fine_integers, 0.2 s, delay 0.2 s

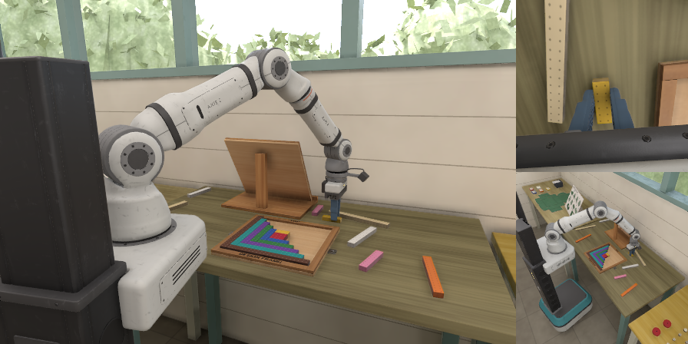R 564 -408 24, 0 1 -100, -97 23 0, 19. Base. Camera -539 -412 440, 94 23 -24, 23 -97 -2
56415,-40785,2434,-19494,24595,62,1950,0,0,0

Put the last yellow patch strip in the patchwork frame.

55134,-40396,5681,-21296,23054,43,50,14,-1,1
